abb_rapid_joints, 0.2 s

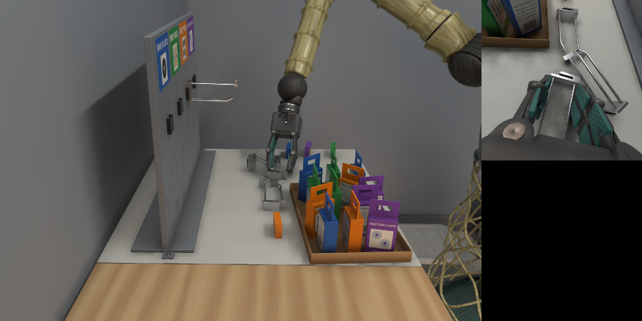R joints 151 49 -4 119 -36 -9 -39, 678 -401 29, 45 35 -82, 61 -79 0, 45. Torso joints 556. Camera 1418 489 522, -52 -76 -38, -83 56 -1
MoveAbsJ [151.2,48.7,-3.8,119.2,-36.2,-9.1,-38.6], vmax, fine, tool0;
g_MoveTo 44.8;
Set_torso [555.7];

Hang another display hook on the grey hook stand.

MoveAbsJ [151.7,48.3,-3.9,119.2,-36.0,-9.6,-38.4], vmax, fine, tool0;
g_MoveTo 34.0;
